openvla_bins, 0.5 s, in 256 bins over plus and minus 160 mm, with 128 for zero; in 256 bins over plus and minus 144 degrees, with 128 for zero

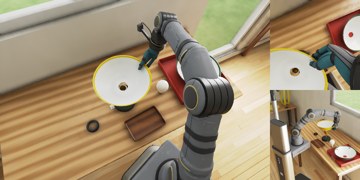R 26 -95 718, -62 74 26, 43 4 90, 1, tips 13 33 104, 21 46 105, 5 47 105. Base. Camera 797, 1 -47 -88

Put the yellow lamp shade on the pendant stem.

128 132 137 128 128 128 0 128 128 128 128 128 128 128 128 128 128 128 128
